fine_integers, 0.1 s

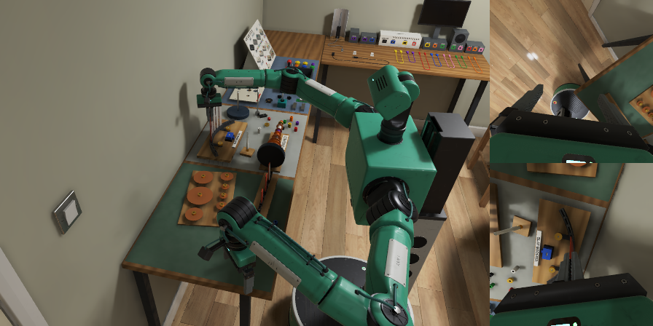R 738 -459 179, 0 0 -100, 96 27 0, 3. L 498 456 285, 0 0 -100, 55 -84 0, 110. Base. Camera 424 1045 1116, 8 -78 -62, -99 -10 1
73790,-45913,17919,18898,25054,50,273,49800,45555,28478,30093,9002,-14,11000,0,0,0

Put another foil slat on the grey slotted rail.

73836,-45846,17815,18908,25060,59,46,49847,45572,28443,30101,9005,-26,11000,4,2,-2
